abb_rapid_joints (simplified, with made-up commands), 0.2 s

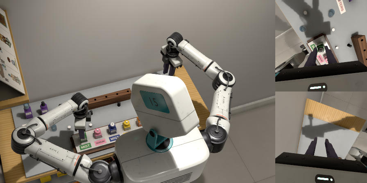R joints 87 39 -77 70 -96 100 111, 569 -289 158, 0 0 -100, -99 -16 0, 36. L joints 105 52 -111 117 -86 78 134, 401 220 104, 0 0 -100, 95 -33 0, 36. Torso joints 354. Base. Camera -544 404 1728, 54 -26 -80, -35 -94 7
T_ROB_R: MoveAbsJ [87.0,39.1,-77.1,70.3,-96.1,99.5,111.3], v10, fine, tool0;
T_ROB_R: g_MoveTo 35.8;
T_ROB_L: MoveAbsJ [104.9,52.0,-110.7,117.3,-85.8,78.0,134.1], v10, fine, tool0;
T_ROB_L: g_MoveTo 35.8;
Set_torso [353.5];
Set_base [0.0,0.0,0.0];

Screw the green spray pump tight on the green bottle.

T_ROB_R: MoveAbsJ [87.1,39.1,-77.0,70.2,-96.1,99.7,111.3], v10, fine, tool0;
T_ROB_L: MoveAbsJ [106.0,51.8,-111.8,117.3,-85.2,77.4,156.8], v30, fine, tool0;
T_ROB_L: g_MoveTo 16.8;
Set_torso [352.3];
Set_base [0.1,0.2,0.0];
